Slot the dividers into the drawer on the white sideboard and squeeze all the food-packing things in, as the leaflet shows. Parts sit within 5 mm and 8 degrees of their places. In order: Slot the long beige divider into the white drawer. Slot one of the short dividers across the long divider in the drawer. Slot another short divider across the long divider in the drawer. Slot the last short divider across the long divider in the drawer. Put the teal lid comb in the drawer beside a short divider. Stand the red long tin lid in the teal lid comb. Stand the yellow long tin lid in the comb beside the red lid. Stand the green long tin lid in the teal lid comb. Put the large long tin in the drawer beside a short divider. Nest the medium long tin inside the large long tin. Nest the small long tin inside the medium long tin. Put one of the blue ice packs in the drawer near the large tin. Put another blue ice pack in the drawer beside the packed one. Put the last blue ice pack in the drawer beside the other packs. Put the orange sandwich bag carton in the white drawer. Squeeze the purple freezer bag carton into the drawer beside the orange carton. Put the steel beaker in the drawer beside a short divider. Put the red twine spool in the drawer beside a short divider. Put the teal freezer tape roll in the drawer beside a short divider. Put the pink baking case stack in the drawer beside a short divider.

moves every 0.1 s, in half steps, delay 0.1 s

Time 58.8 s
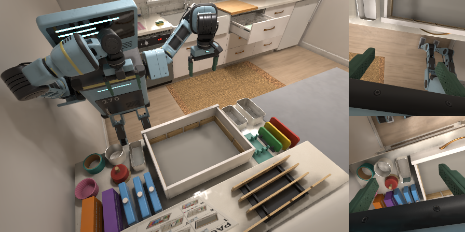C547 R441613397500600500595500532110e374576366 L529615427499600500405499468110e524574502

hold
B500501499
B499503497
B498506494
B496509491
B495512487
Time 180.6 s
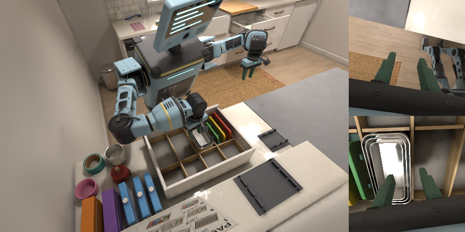C547 R516672376500600500419500441044e443626354 L604655469501600501408501461040e617624542

R454494443500464500500e444492500
R454494443500464500500
R454494443500464500500
R453496441498462501500
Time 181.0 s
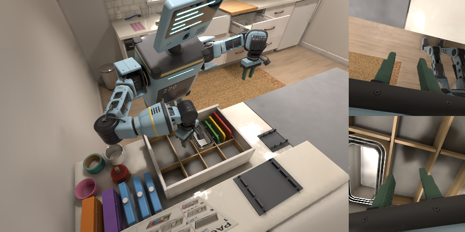C547 R504671362500600500440500420044e427625354 L604655469501600500408501461040e617624542

R453494441498462501500
R454494443500464500500
R453496441500464500500
R454496443500464500500
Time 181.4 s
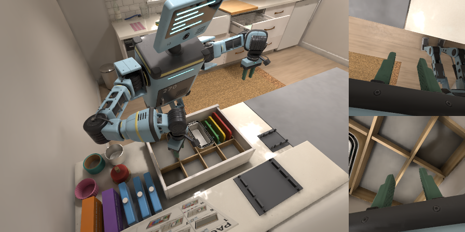C547 R496670351500600500461500408044e420625355 L604655469501600501408501461040e617624542

R454494443498464501500
R456494442498464501500
R455494440500464500500
R454494443500464500500e475492509
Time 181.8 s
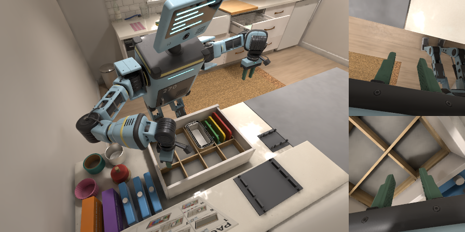C547 R486668339500600500487500401044e412626357 L604655469501600501408501461040e617624542

R453494441500462500500
R453494441498462501500
R453496441498464501500
R456498446500464500500
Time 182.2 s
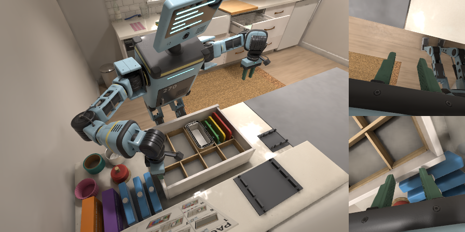C547 R474667325500600500518500402044e406625359 L604655469501600501408501461040e617624542

R461506453500464500500
R471520463498472501500
R481536476
R489534488
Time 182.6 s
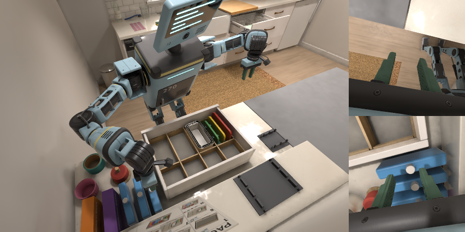C547 R467670315500600500539500408044e405626360 L604655469501600501408501461040e617624542

R495518496500500500500
hold
hold
R502498499
hold
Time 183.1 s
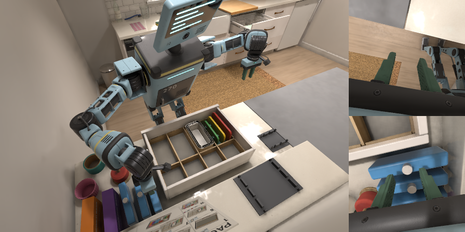C547 R466673315500600500539500408044e404627360 L604655469501600501408501461040e617624542

R502510499
R500526500
R500538500
R500538500
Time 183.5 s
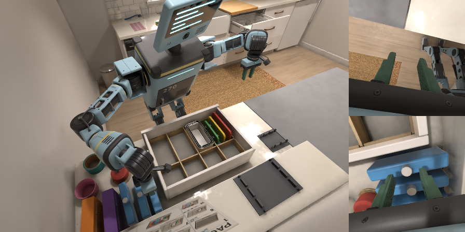C547 R466677314500600500539500408044e404629360 L604655469501600501408501461040e617624542

R500526500
R500512500
hold
hold
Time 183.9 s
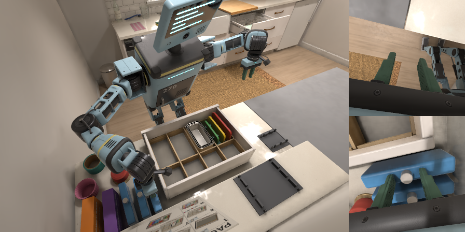C547 R466681314500600500539500408044e404630360 L604655469501600501408501461040e617624542

R500500500500500500460
R500500500500500500460
R500500500500500500460
hold
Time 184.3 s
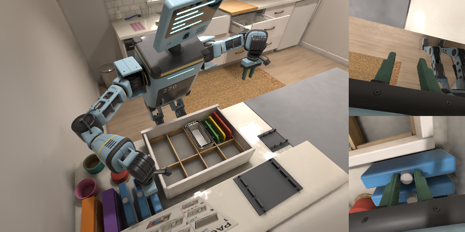C547 R466681314500600500539500408021e404630360 L604655469501600501408501461040e617624542

hold
hold
R500482500
R500452500
R502420499
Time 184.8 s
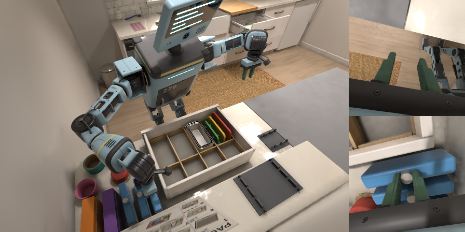C547 R466677314500600500539500408020e405629360 L604655469501600501408501461040e617624542

R503400501e509460495
R502396504e510456497
R504396507
R516408526
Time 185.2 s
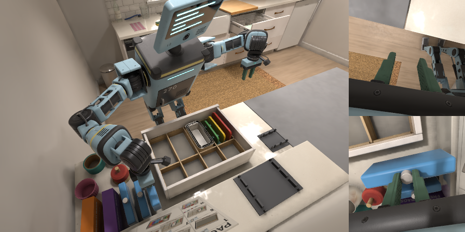C547 R466658315500600500539500408020e406623359 L604655469501600500408501461040e618625542

R534438556
R548458578e507470501
R557478590e507474501
R559488595e519480497
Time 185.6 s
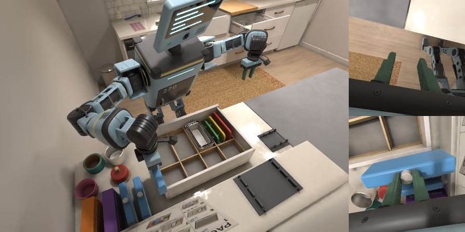C547 R474646327500600500539500408020e408616359 L604655469501600501408501461040e617624542

R560492597e526488493
R561488599e532484492
R560492600e540486490
R560488597e547482491
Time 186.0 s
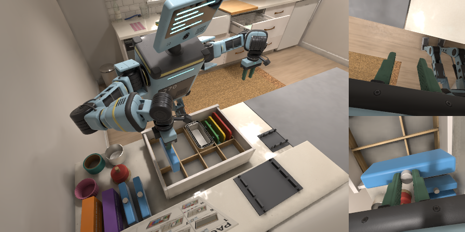C547 R487645348500600500539500408020e413613358 L604655469501600501408501461040e617624542

R560490597e560480493
R559494595e564482493
R556498593e565484495
R547514577e557490497
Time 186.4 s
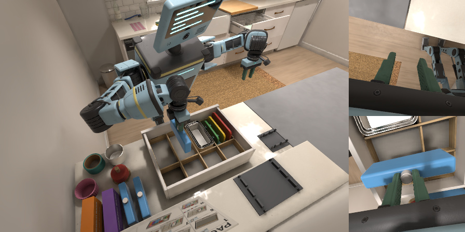C547 R500643369499600499539500408020e425609356 L604655469501600501408501461040e617624542

R533540553e537504496
R517562527
R505570509
R500566500
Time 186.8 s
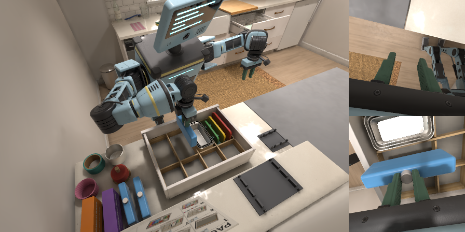C547 R506653378500600499539499408020e434610355 L604655469501600501408501461040e617624542

R500560500
R500542500
R500518500
R500502500
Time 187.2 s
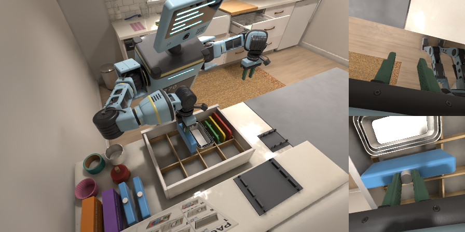C547 R506664378500600499539500408020e434617354 L604655469501600501408501461040e617624542

hold
hold
R501510502
R504524503
R505532502
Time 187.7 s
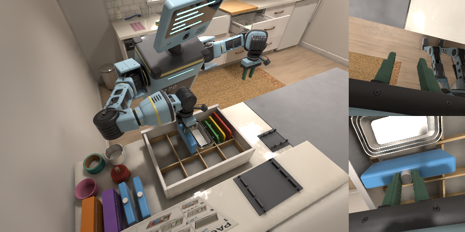C547 R506667379500600500539500408020e434618354 L604655469501600501408501461040e617624542

R505530502
R504532503
R504532503
R501532502
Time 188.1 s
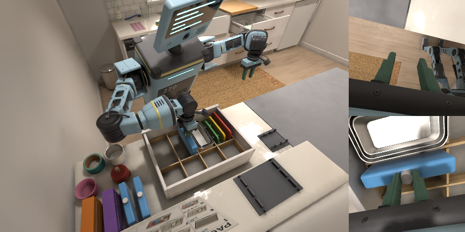C547 R507674379500600499539500408020e435621354 L604655469501600501408501461040e617624542

R500530500e500510500
R500518500e500504500
hold
hold
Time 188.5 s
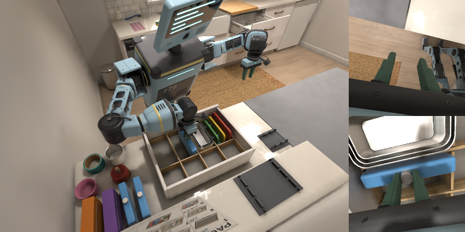C547 R507679379500600499539500408020e435624354 L604655469501600501408501461040e617624542

hold
R500500500500500500514
hold
hold
hold
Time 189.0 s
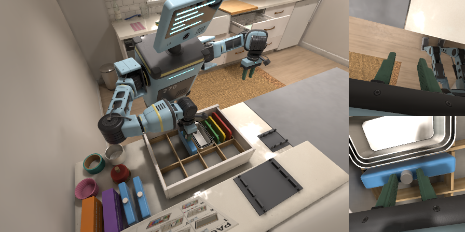C547 R507679379500600499539499408034e435624354 L604655469501600501408501461040e617624542

R500496500
R498470496
R492442489500500500510
R470444461
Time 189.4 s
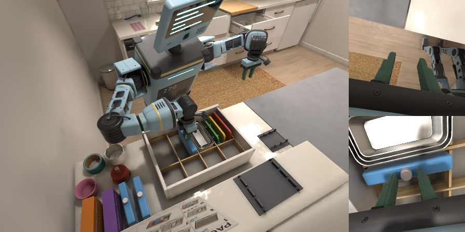C547 R507675378500600499539499408035e435623354 L604655469501600501408501461040e617624542

R449462434
R437482416e420492511
R432494409
R432500409
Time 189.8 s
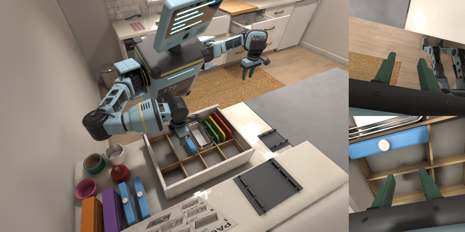C547 R496668364500600500539500408044e422620355 L604655469501600501408501461040e617624542

R432500409
R432500409
R432500409
R432500409
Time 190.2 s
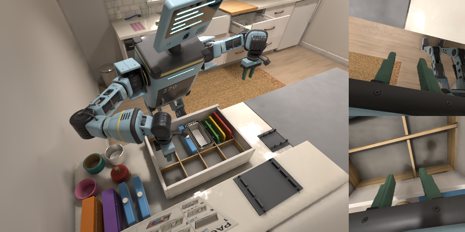C547 R481668344500600500539500408044e408622359 L604655469501600501408501461040e617624542

R434500410
R434500410e476498510
R433500411e482496509
R434500413e489498506
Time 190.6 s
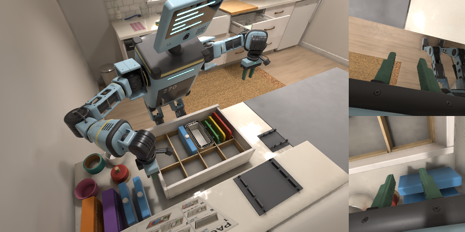C547 R466668325500600500539500408044e400622362 L604655469501600501408501461040e617624542

R438506417
R455528440
R475534466
R491528487
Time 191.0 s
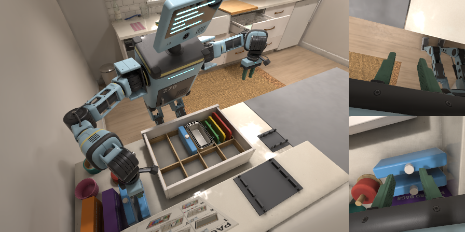C547 R455671310500600500539500408044e399623362 L604655469501600501408501461040e617624542

hold
hold
hold
hold
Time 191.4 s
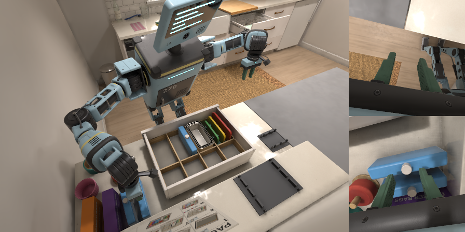C547 R454673309500600500539500408044e399624362 L604655469501600501408501461040e617624542

R500518500
R500534500
R501540502
R501534502
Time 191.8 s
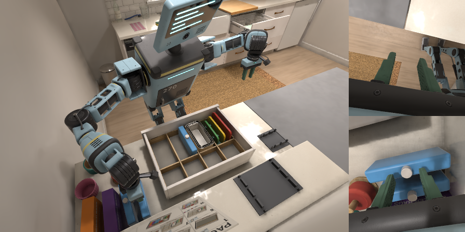C547 R454679309500600500539500408044e399626362 L604655469501600501408501461040e617624542

R500520500
R500506500
hold
R500500500500500500460
R500500500500500500460
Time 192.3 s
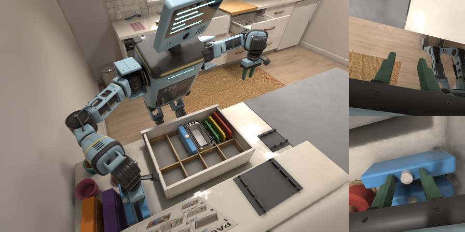C547 R454681309500600500539500408044e399627362 L604655469501600501408501461040e617624542

R500500500500500500460
R500500500500500500470
hold
hold
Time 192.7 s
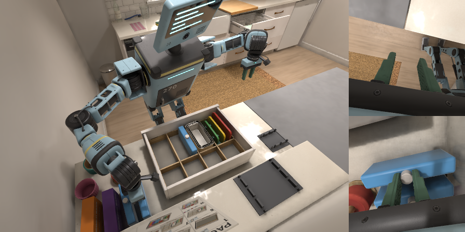C547 R454681309500600500539500408020e399627362 L604655469501600501408501461040e617624542

R500494500
R500470500
R500440500
R502416499
R501404502
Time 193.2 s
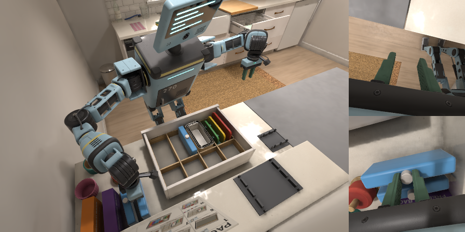C547 R454673309500600500539500408020e399625362 L604655469501600501408501461040e617624542

R501400502e512460496
R506404506
R519418528
R535436554
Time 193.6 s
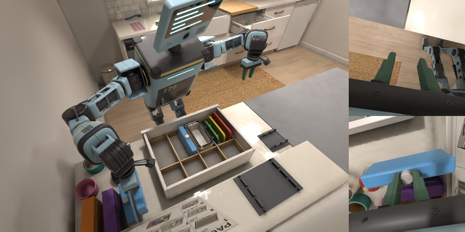C547 R455653311500600500539500408020e401618362 L604655469501600501408501461040e617624542

R548460574
R556480584
R557492590
R559492591
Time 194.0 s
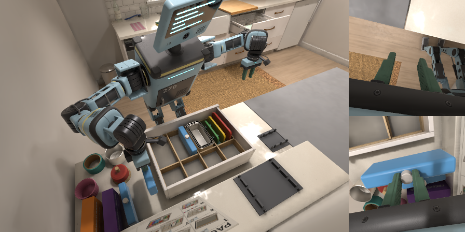C547 R465646327500600499539500408020e401615362 L604655469501600501408501461040e617624542

R558490589e519488492
R559490591e525484491
R559490591e535484488
R559492591e540484490
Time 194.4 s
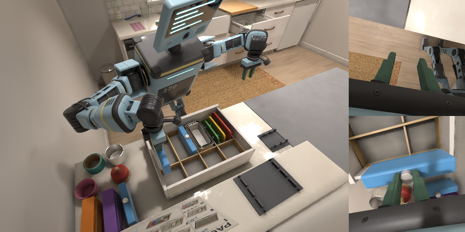C547 R478644346500600499539500408020e405613361 L604655469501600501408501461040e617624542

R559492591e546480489
R558492587e555478489
R554500585e558482490
R548510574e553484493
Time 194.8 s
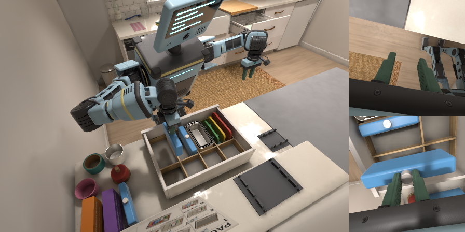C547 R490643365500600499539499408020e416609358 L604655469501600501408501461040e617624542

R534536552
R518554529
R506566511
R501564502
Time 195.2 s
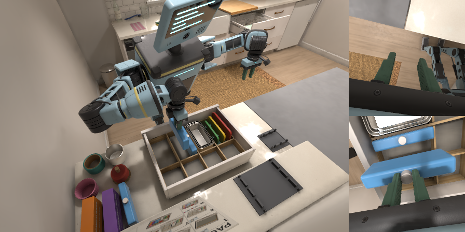C547 R497652375500600499539499408020e423609356 L604655469501600501408501461040e617624542

R500558500
R499550503
R500528500
R500508500
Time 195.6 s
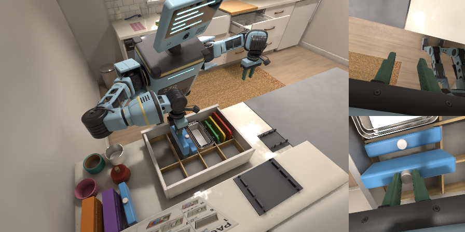C547 R497664375500600499539500408020e423616355 L604655469501600501408501461040e617624542

hold
hold
R505512502
R509526504e508504498
R510534506
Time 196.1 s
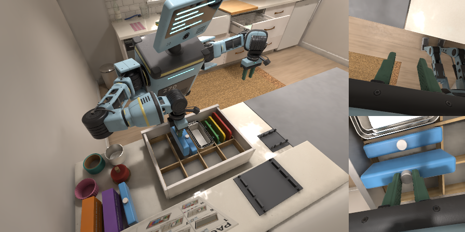C547 R497667375500600499539499408020e424618355 L604655469501600501408501461040e617624542

R509532504
R509532504
R508530502
R505530502
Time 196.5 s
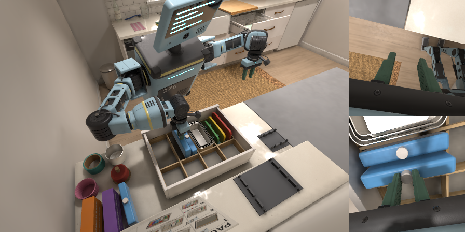C547 R499673375500600499539499408020e426620354 L604655469501600501408501461040e617624542

R503528501
R501518502
hold
hold
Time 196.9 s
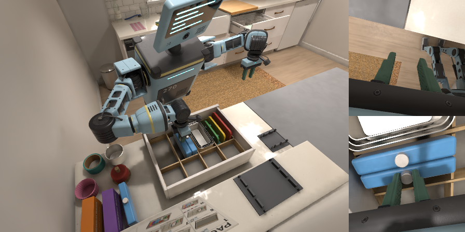C547 R500679376500600499539500408020e427623354 L604655469501600501408501461040e617624542

R501500502500500500514
hold
hold
hold
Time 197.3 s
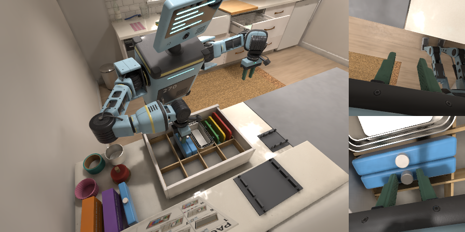C547 R500679376499600499539500408034e427623354 L604655469501600501408501461040e617624542

R497496499
R496470497
R494444492500500500510
R477440469
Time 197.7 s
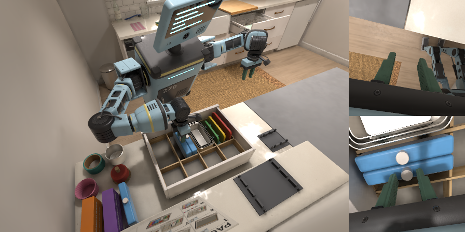C547 R500675375500600499539499408041e427622354 L604655469501600501408501461040e617624542

R454454443500498500500
R438476426e425492517
R433494420
R434502417500498500500
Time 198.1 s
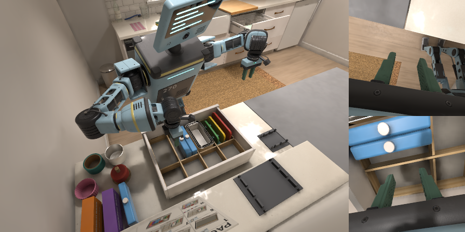C547 R490667363500600500540500408044e415619357 L604655469501600501408501461040e617624542

R433506416
R431504417
R431504417
R432504418498498501500
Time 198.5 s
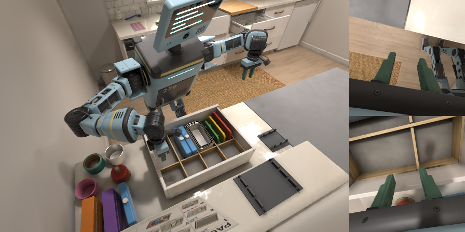C547 R475668345500600500541500409044e401621361 L604655469501600501408501461040e617624542

R434504417e468500517
R433502416
R434502417500498500500
R431504417
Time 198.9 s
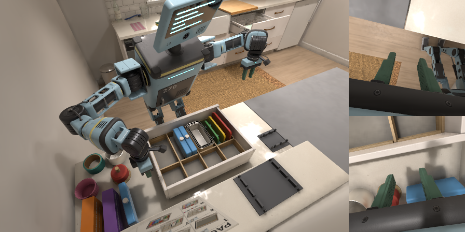C547 R460668328500600500542500409044e394622365 L604655469501600501408501461040e617624542

R431504417
R432504418
R440506425498498501500
R457518444
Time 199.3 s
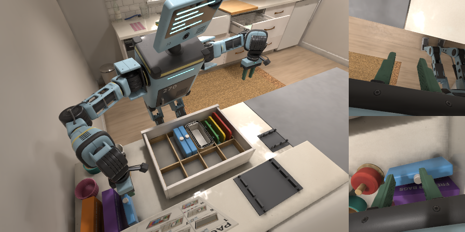C547 R445669310501600501543500410044e393623366 L604655469501600501408501461040e617624542

R472528465
R487522484
hold
hold
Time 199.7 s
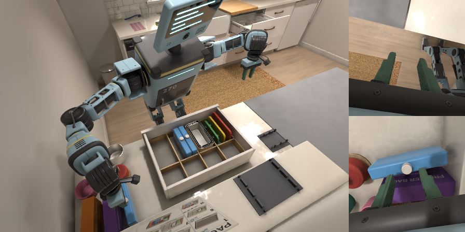C547 R440673304500600500543500410044e394625365 L604655469501600501408501461040e617624542

hold
hold
hold
R500518500
R500536500e498502501
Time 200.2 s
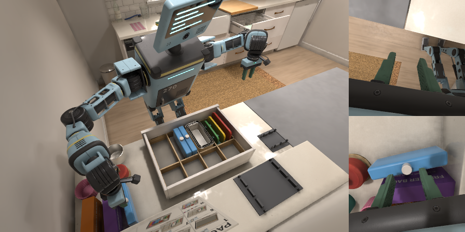C547 R440673304500600500543500410044e394625365 L604655469501600501408501461040e617624542

R500540500
R500532500
R500520500
R500506500
